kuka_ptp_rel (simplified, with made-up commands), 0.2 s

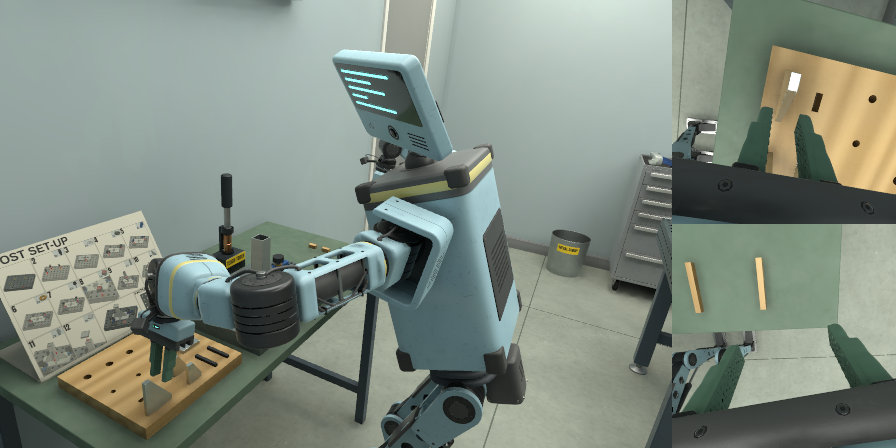R joints 109 95 -76 128 95 -93 27, 343 -435 205, 14 2 -99, 13 -99 0, 79. L joints 122 81 -113 105 78 -82 113, 417 521 78, 1 19 -98, 100 -4 0, 23. Torso joints 457. Base. Camera -217 1086 719, 40 -85 -35, -89 -45 6

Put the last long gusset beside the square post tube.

L: PTP_REL {A1 -0.40, A2 -0.09, A3 -0.13, A4 -0.16, A5 -0.17, A6 0.50, A7 0.05}
